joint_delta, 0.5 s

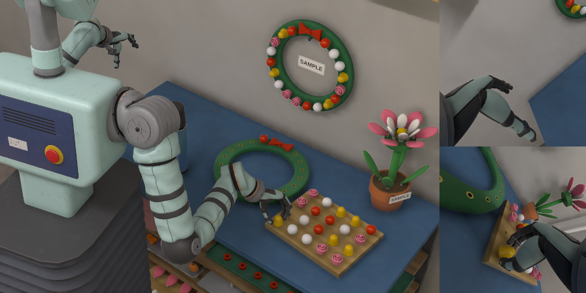R joints -12 17 4 108 0 -82 66, 316 -458 727, -13 -31 -94, 74 -66 11, 26, tips 13 19 104, 20 59 105, 6 57 105. L joints 36 17 -12 107 41 -97 47, 570 146 971, 25 -5 -97, -95 16 -26, 81, tips 13 10 103, 18 -89 104, 3 -90 105. Torso joints 272. Base. Camera -930 -814 2021, 72 31 -63, 39 -92 0

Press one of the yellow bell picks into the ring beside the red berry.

R500500501502502499499489t500504500i500493500m500496500 B500500500
